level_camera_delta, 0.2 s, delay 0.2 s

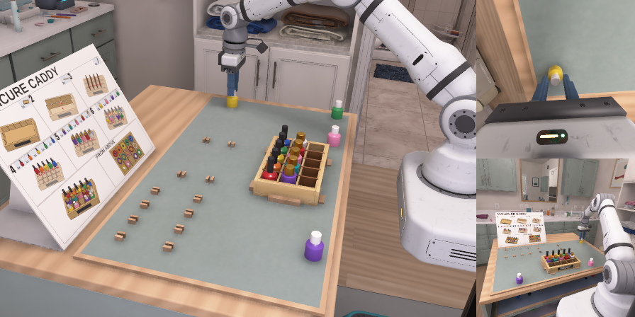R 5 537 1361, 0 100 0, -26 0 -97, 30. Base. Camera 601, 2 50 87, 100 -4 0

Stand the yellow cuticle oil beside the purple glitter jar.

R500503499500500500470 B500500500
